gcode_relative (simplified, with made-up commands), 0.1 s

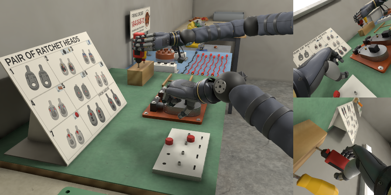R 764 -235 174, 100 -4 -4, 4 100 -3, 69, tips 15 5 124, 21 88 126, 4 88 125, -12 88 122, -27 98 106. L 512 200 84, 38 -31 -87, -78 39 -48, 23, tips 15 -18 125, 15 -68 125, 7 -43 73, -10 -40 65, -22 -39 59. Base. Camera 366 967 422, 27 -89 -37, -96 -29 0

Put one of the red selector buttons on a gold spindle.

T1 G91 G1 X-11.2 Y0.6 Z0.6 A0.0 B0.0 C0.0 S67.9
T1 M100 (little) 0.2 -1.7 1.0
T2 G91 G1 X-0.4 Y8.2 Z-0.8 A2.3 B1.6 C-2.9 S17.7
